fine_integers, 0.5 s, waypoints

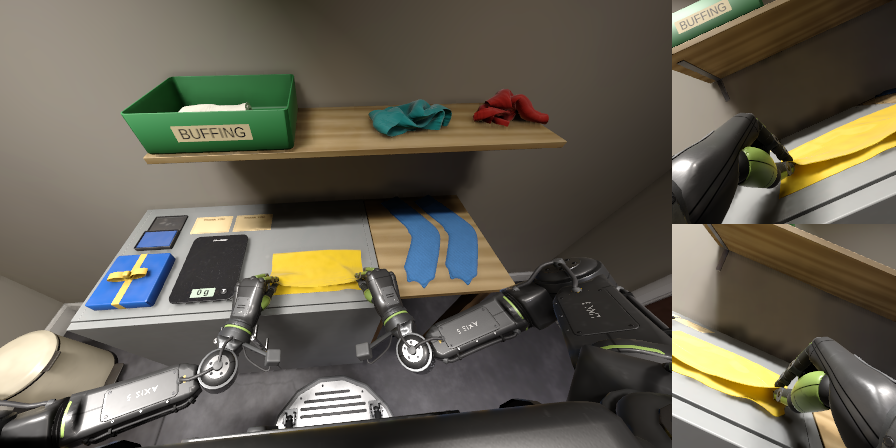R 391 -92 832, 67 33 -67, 71 0 71, 0, tips 12 38 125, 17 50 125, 6 45 63, -10 43 56, -22 42 51. L 397 134 829, 69 -31 -66, -69 -1 -72, 0, tips 13 -41 125, 17 -51 126, 6 -45 63, -10 -43 56, -22 -42 51. Base. Camera 100 -6 1380, 67 -5 -74, -8 -100 0
39136,-9167,83235,17077,19739,10717,0,1227,3817,12535,1697,4977,12516,618,4486,6265,-1003,4336,5580,-2186,4179,5109,39660,13393,82941,-17070,19426,-10684,0,1350,-4118,12461,1661,-5150,12552,647,-4492,6274,-966,-4296,5581,-2189,-4204,5065,0,0,0

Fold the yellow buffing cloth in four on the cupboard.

38936,-9151,83235,16879,19613,10838,0,1624,5401,12038,1907,3752,12067,619,4456,6327,-1015,4364,5558,-2125,4102,5144,39061,13441,82941,-16856,19270,-10876,0,1593,-5464,11988,1867,-3772,12000,647,-4467,6295,-976,-4317,5573,-2145,-4174,5086,0,6,0
